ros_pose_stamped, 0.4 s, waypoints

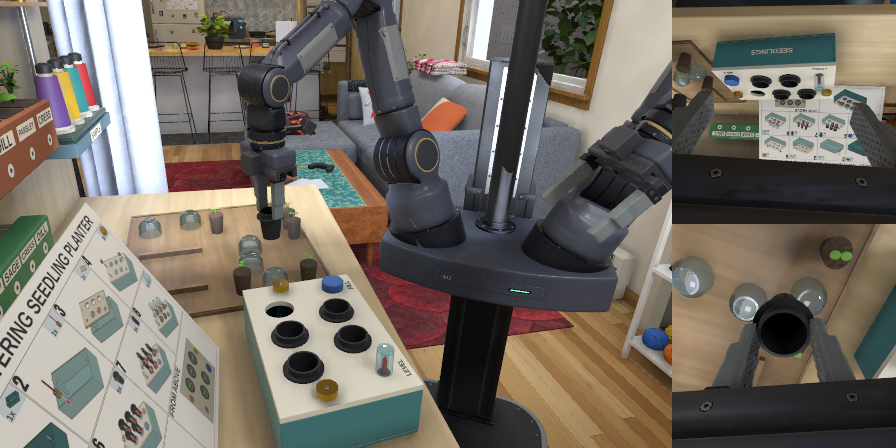R 299 -407 1019, -1 0 -100, 48 88 -1, 40. L 386 87 1123, 28 -62 -73, 91 40 0, 110. Base. Camera 1045 -21 1364, -86 -29 -41, -33 94 2
right_pose: {position: {x: 0.2985, y: -0.4067, z: 1.0190}, orientation: {x: -0.248, y: -0.969, z: 0.002, w: 0.006}}
right_gripper: {position: 0.0401}
left_pose: {position: {x: 0.3860, y: 0.0868, z: 1.1231}, orientation: {x: 0.509, y: 0.780, z: -0.198, w: 0.306}}
left_gripper: {position: 0.1100}
base: {forward: 0.0000, left: 0.0000, turn_left: 0.000}

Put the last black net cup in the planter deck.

right_pose: {position: {x: 0.4302, y: -0.3341, z: 1.0298}, orientation: {x: -0.172, y: -0.985, z: 0.001, w: 0.004}}
right_gripper: {position: 0.0379}
left_pose: {position: {x: 0.3862, y: 0.0869, z: 1.1230}, orientation: {x: 0.509, y: 0.780, z: -0.198, w: 0.305}}
base: {forward: 0.0001, left: 0.0001, turn_left: 0.000}
